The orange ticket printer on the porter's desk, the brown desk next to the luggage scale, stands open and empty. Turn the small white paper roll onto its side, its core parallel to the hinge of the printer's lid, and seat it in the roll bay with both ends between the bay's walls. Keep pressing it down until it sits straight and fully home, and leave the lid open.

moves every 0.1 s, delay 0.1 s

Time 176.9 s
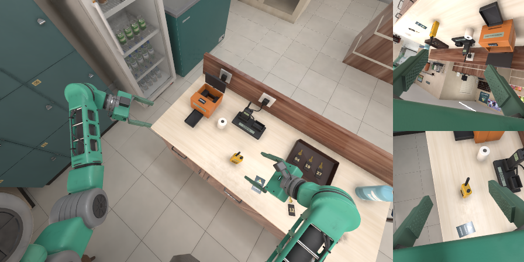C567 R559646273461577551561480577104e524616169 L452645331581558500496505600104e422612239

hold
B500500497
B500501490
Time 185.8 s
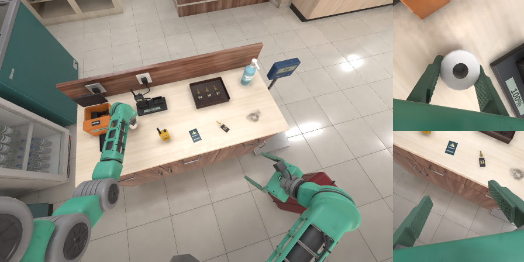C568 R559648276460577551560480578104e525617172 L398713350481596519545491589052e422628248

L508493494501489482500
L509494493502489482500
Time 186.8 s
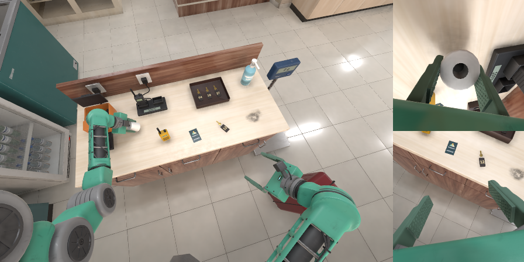C568 R559648276460577551560480578104e525617172 L407709343533591527497473596052e421627241

L509499493501489482500
L509499493501489482500
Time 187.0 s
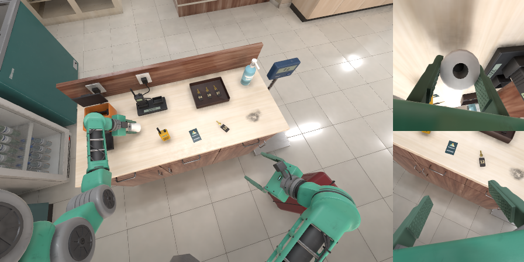C568 R559648276460577551560480578104e525617172 L408708342539587529490473596052e421627241

L509500492502489481500
L508501493502489482500
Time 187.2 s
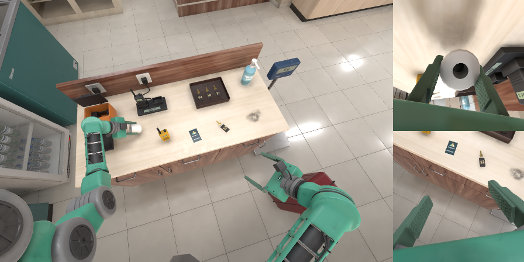C568 R559648276460577551560480578104e525617172 L410708340547582533479474594052e421627240

L507501494502489482500
L507502494501489482500
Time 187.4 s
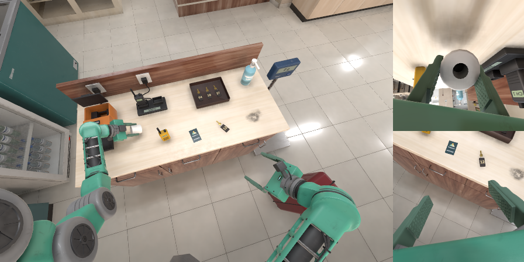C568 R559648276460577551560480578104e525617172 L411709339554575538469476592052e422628239

L506502495501489482500
L506503495501489482500
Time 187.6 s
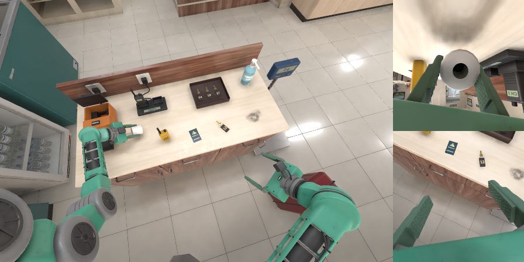C568 R559648276460577551560480578104e525617172 L413709338560568543459479589052e422628238

L505503496502489482500
L504504497502490482500
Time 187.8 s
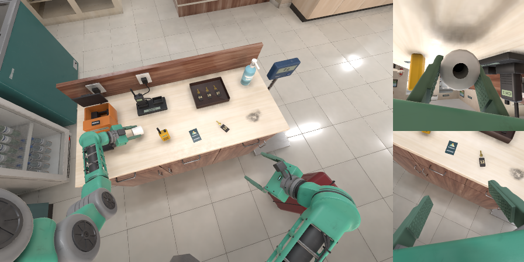C568 R559648276460577551560480578104e525617172 L414710337565557550449485585052e422629238

L503505498502490483500
L502505499501491485500
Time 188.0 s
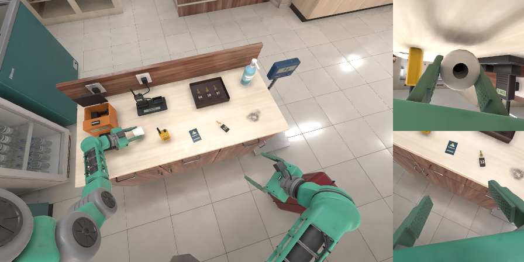C568 R559648276460577551560480578104e525617172 L415711337568549555442491581052e421629239

L501506499501492487500
L501507499501494490500
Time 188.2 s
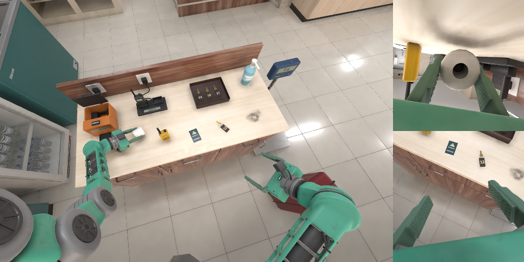C568 R559648276460577551560480578104e525617172 L415712336569542559437496577052e420630240

L501507500500495493500
L500504500500497496500
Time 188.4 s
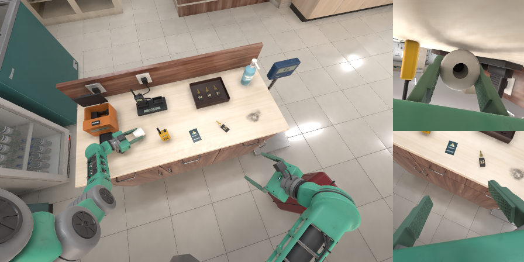C568 R559648276460577551560480578104e525617172 L415713336569539561434498576052e419630240

hold
hold
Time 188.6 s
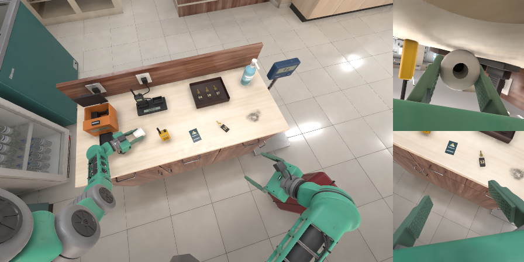C568 R559648276460577551560480578104e525617172 L415713336569537562433500574052e419630241

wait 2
L500500500500500500516
hold
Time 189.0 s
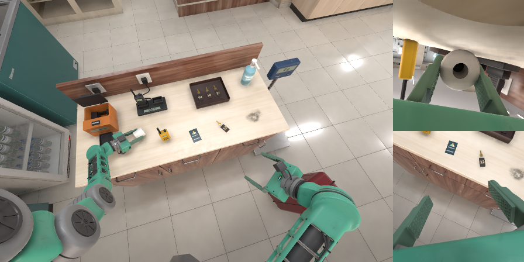C568 R559648276460577551560480578104e525617172 L415713336569537562433500574052e419630241

hold
hold
hold
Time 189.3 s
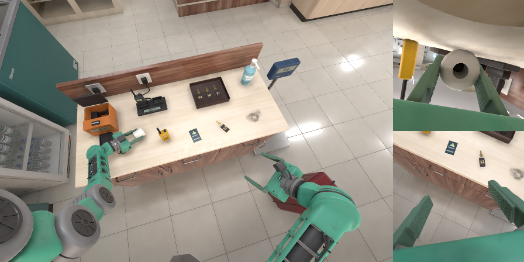C568 R559648276460577551560480578104e525617172 L415713336569537562433500574055e419630241

hold
hold
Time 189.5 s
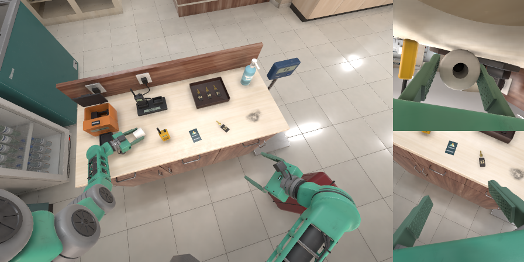C568 R559648276460577551560480578104e525617172 L415713336569537562433500574068e419630241

hold
L498497498500502502536
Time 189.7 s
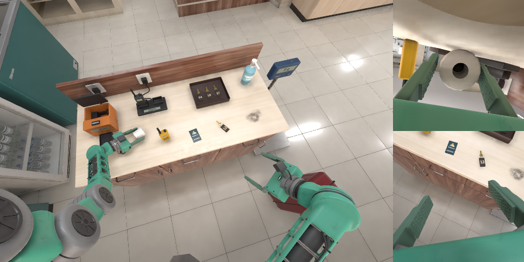C568 R559648276460577551560480578104e525617172 L415713336569537562433500574068e419630241

L494492494500505506500
L490487492501508510500e507500492
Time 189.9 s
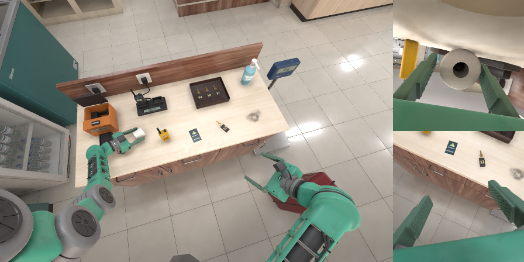C568 R559648276460577551560480578104e525617172 L414713336569538561434499575077e419630241

L488486490501510514500
L488487491501512516500
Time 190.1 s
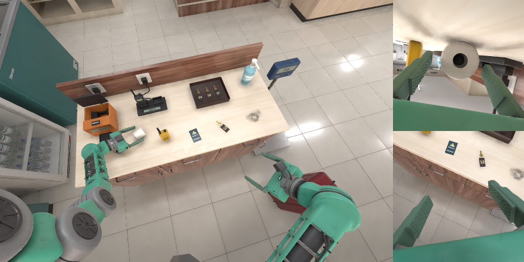C568 R559648276460577551560480578104e525617172 L412710334570543558439493579094e420630239

L489488492501512517500
L490489494501513516500
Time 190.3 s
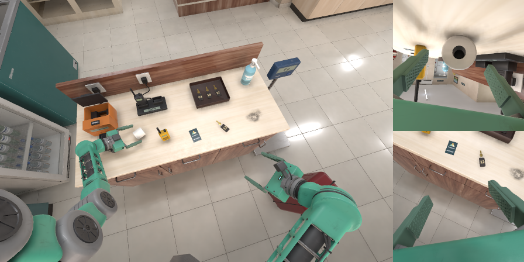C568 R559647276460577551560480578104e525617172 L410707332569551552446487583104e421629238

L492489495501513516500
L493489497501513517500
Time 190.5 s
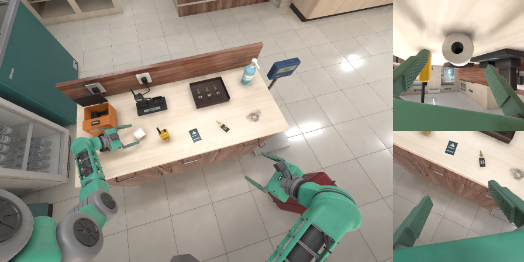C568 R559647276460577551560480578104e525617172 L408704331566559546458479588104e422628237

L495490498501512517500
L498491499501513517500
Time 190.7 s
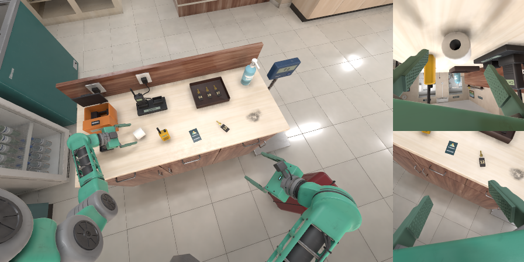C568 R559647276460577551560480578104e525617172 L407703330563565542465475591104e423628236

L499492500501513517500
L500493501501513517500
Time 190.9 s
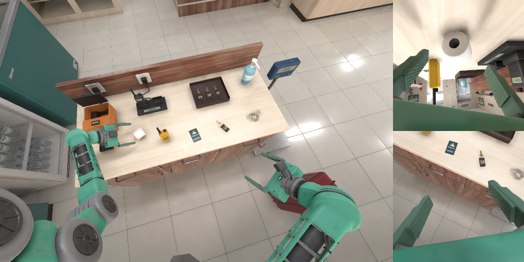C568 R559647276460577551560480578104e525617172 L406701330558573536479471593104e424627235

L502496501500512517500
L503497502501512517500
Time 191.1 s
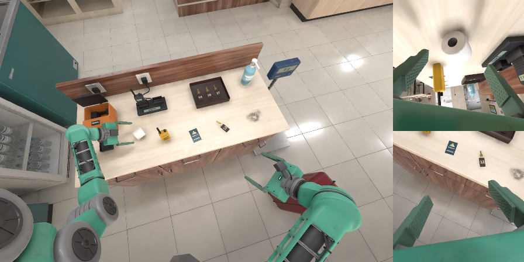C568 R559647276460577551560480578104e525617172 L407700330552580531491469595104e425627234

L504497502501512516500
L504498501501513516500
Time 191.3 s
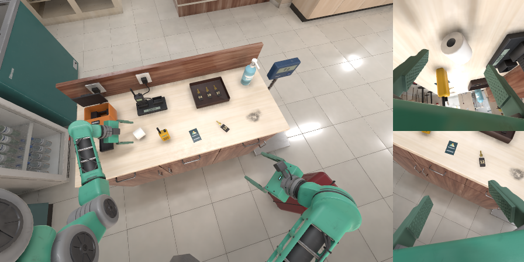C568 R559647276460577551560480578104e525617172 L407699331546584529499468595104e425627233

L504499501501513517500
L505499502501513517500
